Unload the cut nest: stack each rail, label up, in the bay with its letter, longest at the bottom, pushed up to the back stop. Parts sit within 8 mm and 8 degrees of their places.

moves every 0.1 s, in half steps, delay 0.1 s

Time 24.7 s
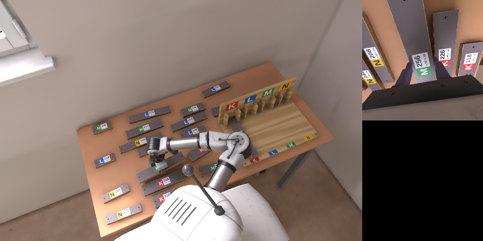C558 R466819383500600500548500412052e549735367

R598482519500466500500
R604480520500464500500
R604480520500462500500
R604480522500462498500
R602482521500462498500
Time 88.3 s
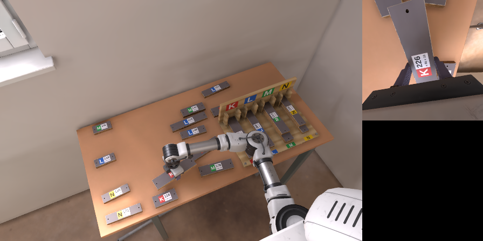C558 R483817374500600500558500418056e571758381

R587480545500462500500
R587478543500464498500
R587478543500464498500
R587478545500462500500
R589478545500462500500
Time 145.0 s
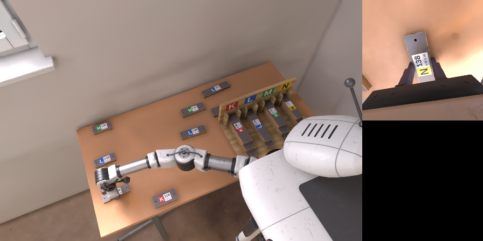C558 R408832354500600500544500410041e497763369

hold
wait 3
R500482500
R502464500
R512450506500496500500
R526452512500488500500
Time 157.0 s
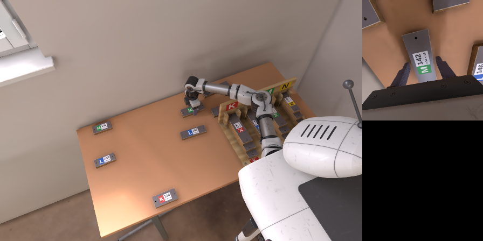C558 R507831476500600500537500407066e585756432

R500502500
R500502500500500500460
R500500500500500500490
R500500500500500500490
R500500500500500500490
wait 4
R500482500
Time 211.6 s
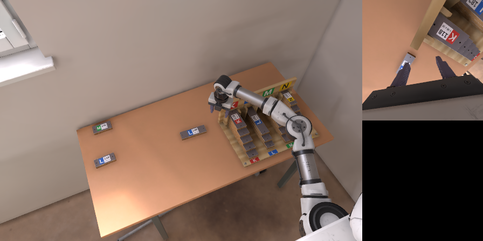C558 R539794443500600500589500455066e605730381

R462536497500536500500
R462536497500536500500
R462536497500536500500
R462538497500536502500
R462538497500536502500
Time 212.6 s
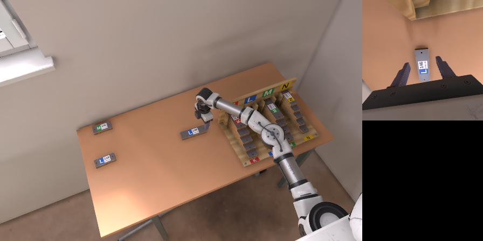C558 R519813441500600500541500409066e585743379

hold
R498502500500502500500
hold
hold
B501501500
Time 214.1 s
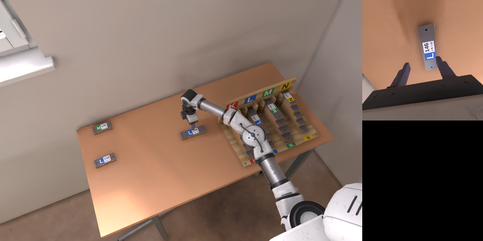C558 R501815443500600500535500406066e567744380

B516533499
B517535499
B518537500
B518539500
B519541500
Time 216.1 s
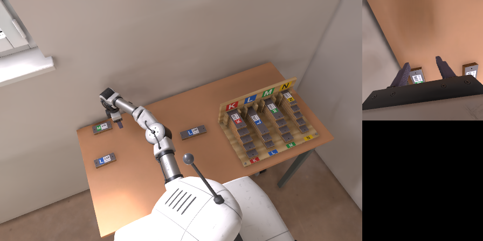C558 R403815449500600500535500406066e470744386

B515532500
B514530500
B513527500
B512524500
B510521500
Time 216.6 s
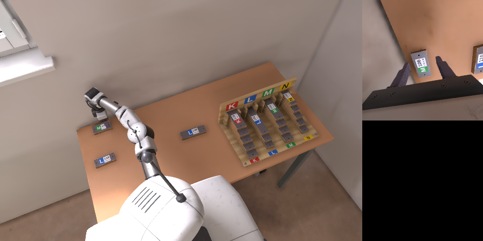C558 R385815451500600500535500406066e451744388

B508518500
B507515500
B506511500
B504508500
B502505500
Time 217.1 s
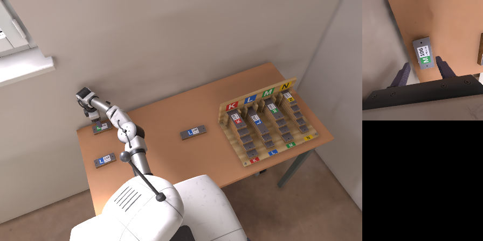C558 R376815452500600500535500406066e441744389

hold
hold
hold
hold
hold
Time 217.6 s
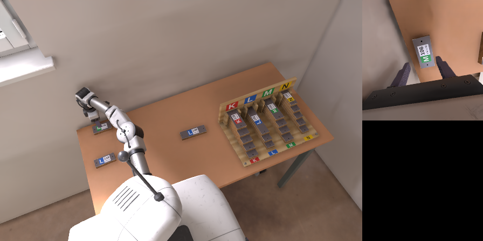C558 R375815452500600500535500406066e440744389

R500512498
R498526494
R498542492500498500500
R498550490
R498550492500498500500
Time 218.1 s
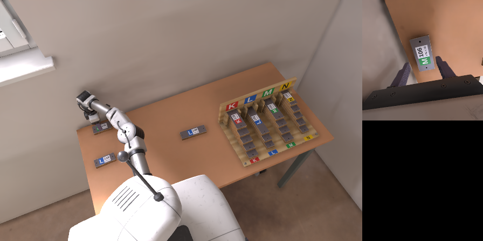C558 R375822450500600500536500407066e440746389

R498542496
R500532500
R500526500500500500460
R500516500500500500460
R500508500500500500460
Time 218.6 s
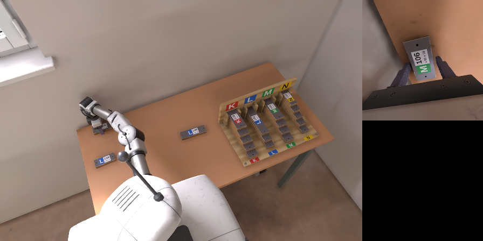C558 R375831449500600500536500407066e439752389

hold
R500502500500500500460
R500500500500500500460
R500500500500500500490
R500500500500500500490
R500500500500500500490
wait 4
R500482500
R502464500
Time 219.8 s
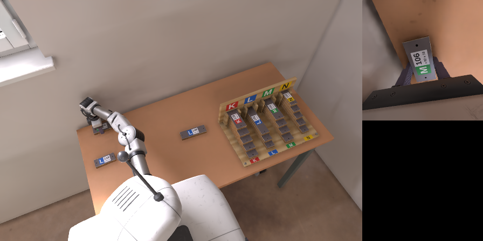C558 R375832449500600500536500407051e439752389

R514448500500496500500
R532446498500492500500
R560456499500486500500
R582470497500478500500
R596474495500474500500
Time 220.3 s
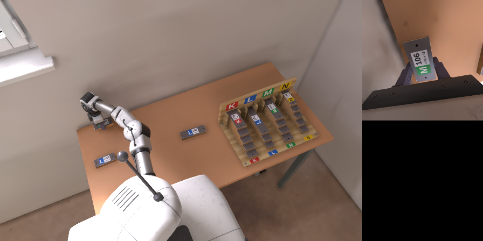C558 R382820449500600500542500409051e449743391

R602474495498474500500
R606474496498474500500
R606474498498472498500
R604474498500472498500
R604474496500474500500
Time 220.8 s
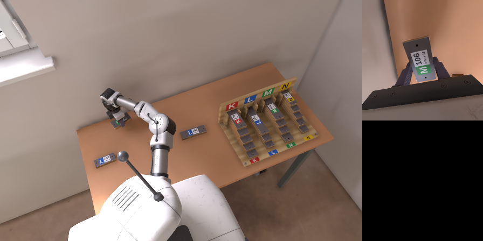C558 R409813448500600500563500423051e477734391

R604474496500474500500
R604474498498472500500
R604474498498472498500
R604474498500474500500
R604472498500474500500
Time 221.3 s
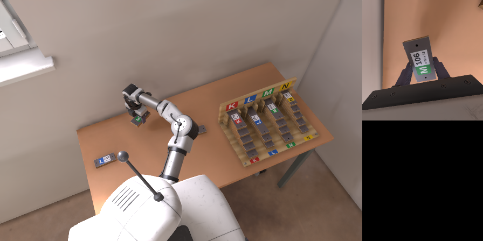C558 R438806448500600500581500441051e499728384

R604474498500472500500
R602474497500472500500
R602474495500474498500
R602472497500474498500
R604474498500472500500
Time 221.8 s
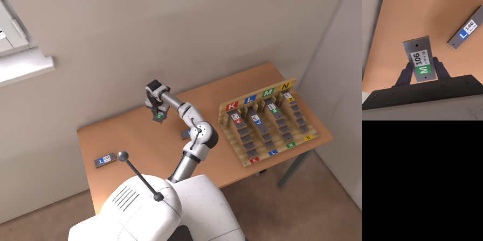C558 R466799447500600500593500464051e517725373

R604474498500472500500
R604474498500474500500
R604472498500474500500
R604474498500472500500
R602474497500472498500
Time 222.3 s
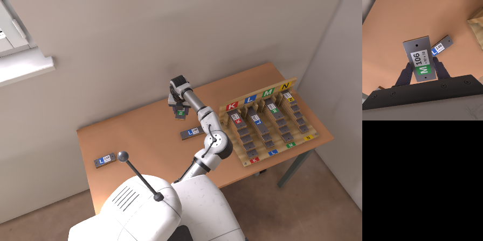C558 R494792446499600500599501489051e529724362

R602474499500472498500
R604472500500472500500
R604474498500474500500
R604478498500474498500
R602484497500472498500
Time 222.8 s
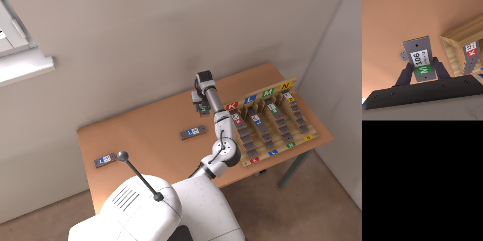C558 R526784445500600500599500517051e536725355

R594490499500474500500
R580494499500478500500
R556496499500484498500
R536498499500490498500
R518500500
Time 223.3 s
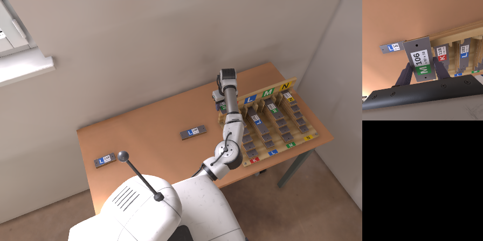C558 R546782444500600500594500535051e537728354

hold
hold
hold
B500499500
B499495500
B497489500
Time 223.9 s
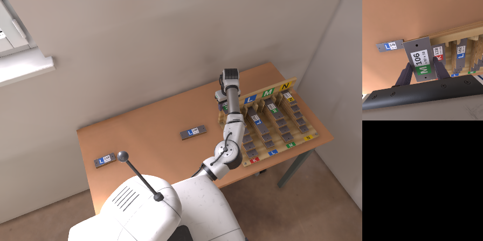C558 R548782445500600500593500537051e537728355

B496483500
B494478500
B493474500
B492470500
B492466500
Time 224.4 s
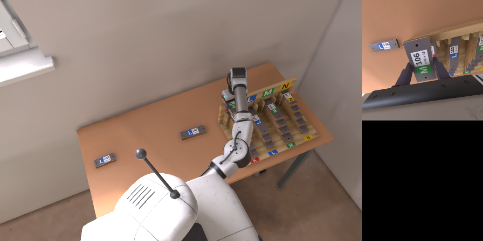C558 R558782446500600500593500537051e547728356

B491463500
B490461500
B490459500
B490458500
B490458500
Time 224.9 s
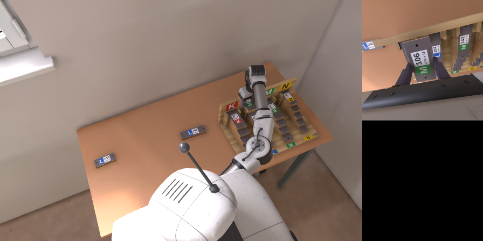C558 R579782448500600500593500537051e567728359

B490459499
B490460499
B490462500
B491465500
B492469500
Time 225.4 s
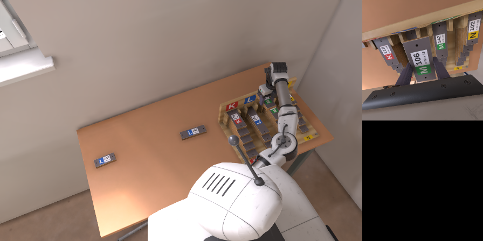C558 R602782451500600500593500537051e590728362

B493473500
B494477500
B496482500
B497487500
B498493500
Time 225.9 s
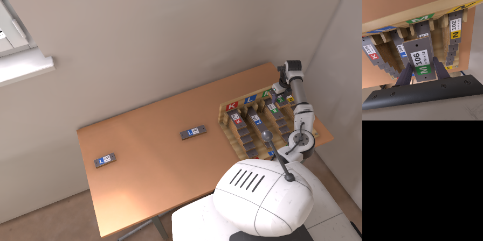C558 R616782453500600500593500537051e605728363

hold
hold
hold
hold
hold
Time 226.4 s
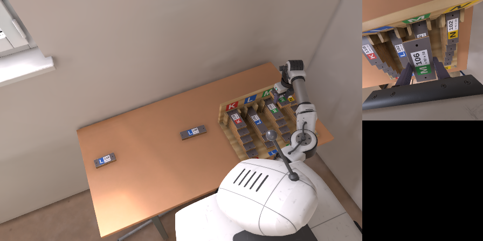C558 R618782453500600500593500537051e606728364

hold
hold
R504514502
R508532504
R506550510498500500500
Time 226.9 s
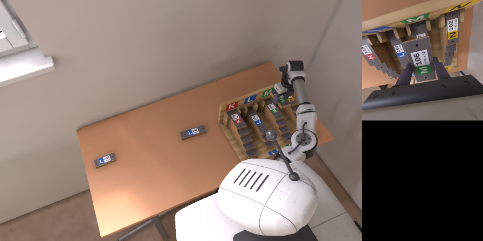C558 R619784454500600500593500537051e607729364

R502558516
R496564522
R494562524498500498500
R492562524
R490560524500500500500
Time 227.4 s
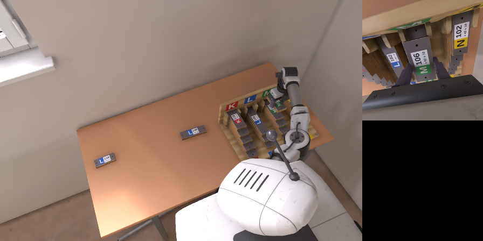C558 R618800459501600498593500537051e604737369

R492548524
R494536522
R494522516
R496510510500500500515
R498502504
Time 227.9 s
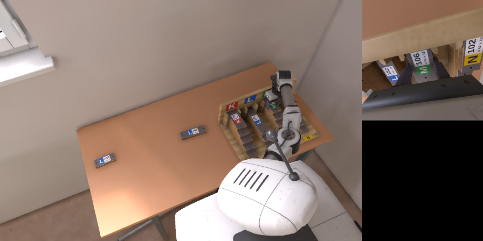C558 R616811464501600497593500537051e600745376

hold
hold
hold
R500500500
hold
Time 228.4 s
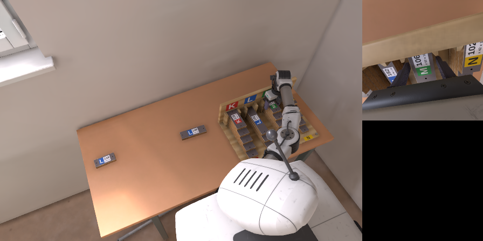C558 R616811464501600498593500537066e599745377

hold
R500482500502500500500
R498462500504502500500
R490442498504504500500
R476432494502510502500
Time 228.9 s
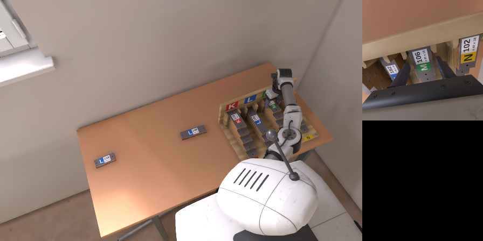C558 R615804464500600500593500536066e600741375

R454436487500520502500
R434448481500528500494
R420452479498532500500
R414452479498536500500
R414458479500538500500
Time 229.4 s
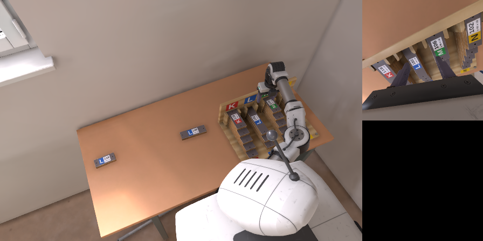C558 R600790460500600500599500514065e603732370

R414468477500538500500
R414478477498536502500
R414488479498536502500
R414496479500538502500
R414500479500538500500e496500504
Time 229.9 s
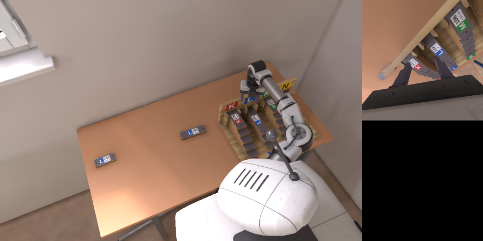C558 R576783454500600500598500479060e601722367

R414500479500536500500e494504510
R414502479500536500500e488498512
R414504479500538500500e490510516
R414508479500538502500e488514520
R416522479498536502500e482506522
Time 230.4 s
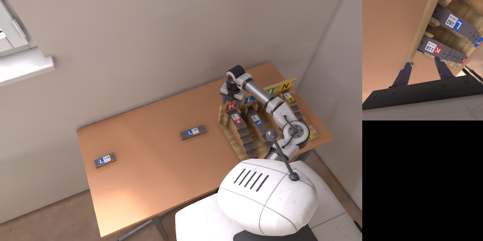C558 R553783449500600500585500447060e599722370

R416536479498536500500e476502526
R416550479500536500500
R418562479500536500500
R420568481500536500500
R420570481500536502500
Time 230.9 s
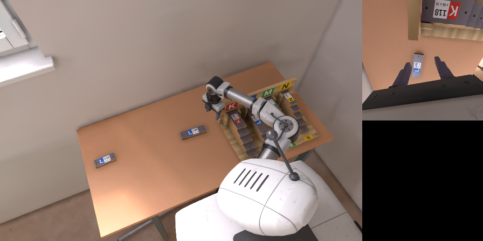C558 R530796443501600500562499422060e592724377

R422568481500534502500
R424566481500532500500
R432558483500528500500
R446550485500524500500
R466542492500516500500
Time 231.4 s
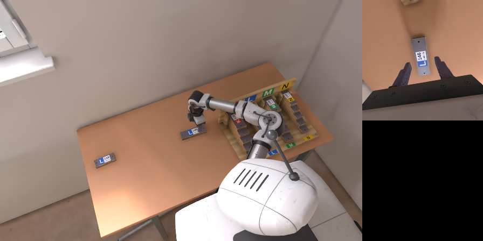C558 R508815438500600500535500406060e580731388

R484534496500508500500
R494518500
hold
hold
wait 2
R500514504
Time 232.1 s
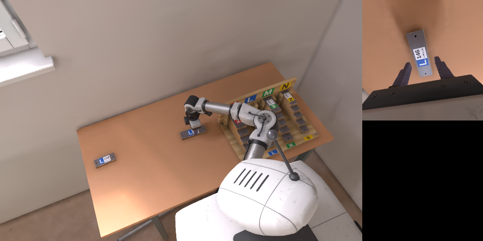C558 R506819437500600500531500405060e578733390

R498530506
R498540504
R498542502
R498536502
R498528500502500502460
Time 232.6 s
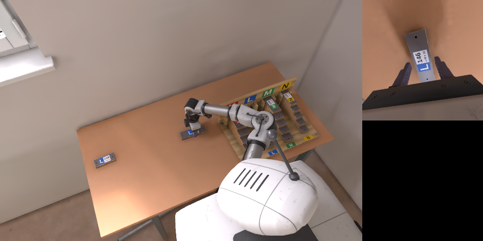C558 R506827438500600500531499405060e577737391

R500518500502500502460
R502508500500500500460
hold
R500500500500500500460
R500500500500500500490
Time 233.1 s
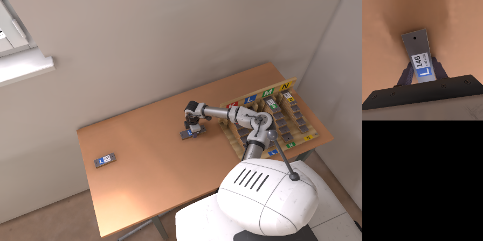C558 R506832438500600500531500405046e577740392

R500500500500500500490
R500500500500500500490
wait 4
R500482500
R502460500500498500500e506484494
R510434500500494500500e516472486
R520418500500490500500
